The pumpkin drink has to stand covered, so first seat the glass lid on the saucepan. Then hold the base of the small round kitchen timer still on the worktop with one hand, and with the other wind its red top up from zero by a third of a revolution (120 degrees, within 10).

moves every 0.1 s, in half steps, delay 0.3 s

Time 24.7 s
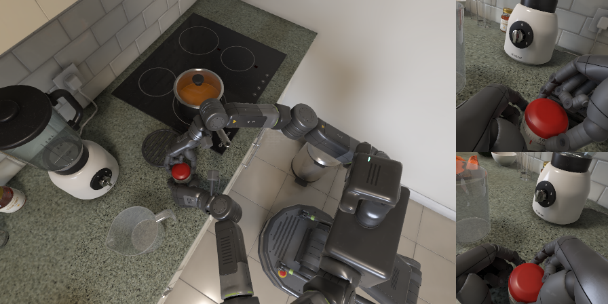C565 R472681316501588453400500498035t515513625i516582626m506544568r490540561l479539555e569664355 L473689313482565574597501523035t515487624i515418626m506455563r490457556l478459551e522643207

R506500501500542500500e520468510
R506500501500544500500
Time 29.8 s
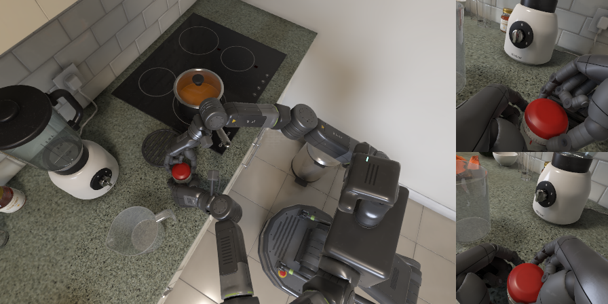C565 R472681316502588453400500497036t515512625i516582626m506543570r490540562l479539556e569664354 L473689313482565573597501523035t516487624i515419625m506455563r490457556l478459551e522644207

R507500499502542501500
R507500499500542500500m500500497r500501498l500501498
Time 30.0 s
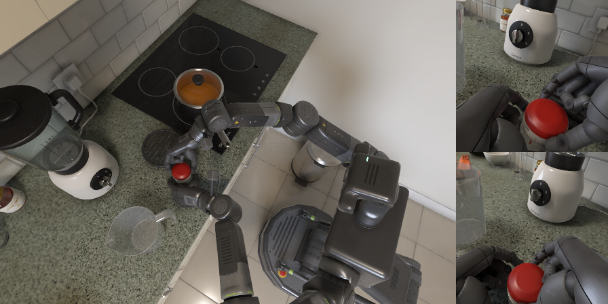C565 R473681316498588453400500505036t514512625i516582626m506543568r490540561l479540555e570664357 L473689313482565574597501523035t515487624i515419625m506455563r490457556l478459551e522644207

R507498499500542500500e516464495
R507498499500542500500
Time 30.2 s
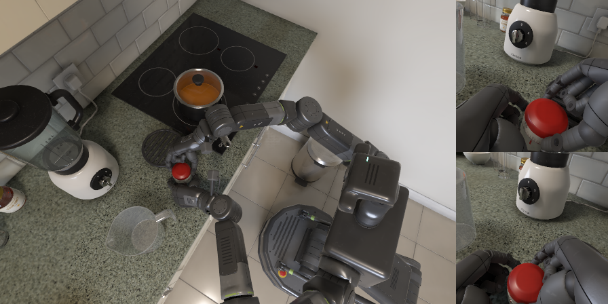C565 R473681316491588454402500519036t514512625i516582626m506544566r490540559l479540554e573661360 L473689313482565574597501523035t515487624i515419626m506455563r490457556l478459551e522644207

R507498499502542501500t504532493m500501499r500501498l500501499
R505500498500540500500
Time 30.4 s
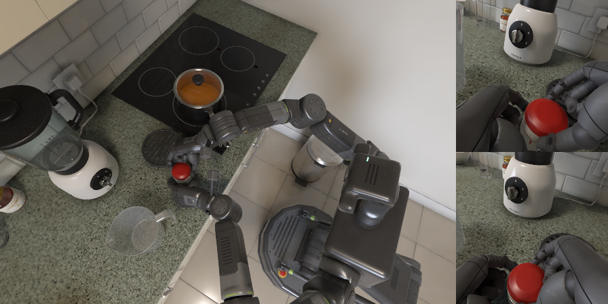C565 R473681316484588456406500533035t514512624i516582626m506544565r490541558l479540553e575658361 L473689313482565574597501523035t515487624i515419626m506455563r490457556l478459551e522644207

R504500500500532500500
R504498500500520500500m500501499r499502499
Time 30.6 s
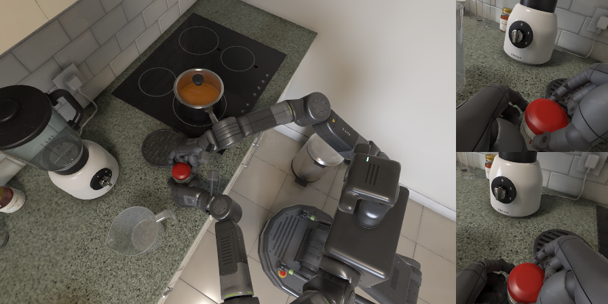C565 R473681316478588459412500547035t514512625i516582626m506544564r490541558l479541552e576654360 L473689313483565574597501522035t515487624i515419626m506455563r490457556l478459551e522644207

hold
hold
